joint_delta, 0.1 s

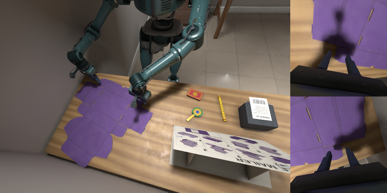R joints 32 41 -21 90 53 -104 33, 479 -337 47, 2 9 -100, -26 -96 -9, 45. L joints 81 3 -101 49 96 -74 31, 564 7 44, -3 -9 -100, -25 -96 9, 45. Torso joints 418. Base. Camera 865 204 726, -42 -23 -88, -26 96 -13

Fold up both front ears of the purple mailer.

R501499499498499501499500 L497497500495497504498500 B500500500
